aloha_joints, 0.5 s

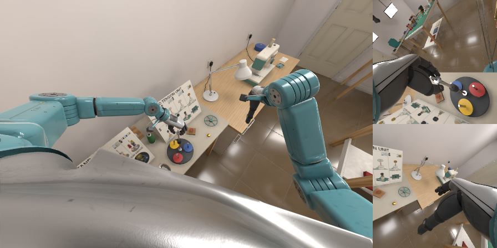R joints 35 15 -34 117 12 -107 39, 456 -123 1343, 0 0 -100, 100 0 0, 96, tips 15 -12 123, 21 106 124, 4 106 125. L joints 48 50 -84 97 81 -36 -36, 374 164 1135, 0 1 -100, -28 96 1, 22, tips 15 -28 125, 24 -65 125, 7 -65 125. Torso joints 689. Base. Head 17 58. Camera 77 21 1732, 51 16 -84, 30 -95 0
[0.842, 0.864, -1.462, 1.695, 1.407, -0.630, -0.626, 0.23, 0.015, -0.028, 0.125, 0.024, -0.065, 0.125, 0.007, -0.065, 0.125, 0.618, 0.269, -0.589, 2.050, 0.217, -1.868, 0.675, 1.00, 0.015, -0.012, 0.123, 0.021, 0.106, 0.124, 0.004, 0.106, 0.125, 0.689, 0.000, 0.000, 0.000, 0.303, 1.004]

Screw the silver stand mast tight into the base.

[0.368, 0.784, -1.031, 1.966, 0.304, -0.949, 0.709, 0.23, 0.015, -0.028, 0.125, 0.024, -0.065, 0.125, 0.007, -0.065, 0.125, 0.619, 0.269, -0.589, 2.050, 0.217, -1.868, 0.675, 1.00, 0.015, -0.012, 0.123, 0.021, 0.106, 0.124, 0.004, 0.106, 0.125, 0.689, 0.000, 0.000, 0.000, 0.303, 1.004]
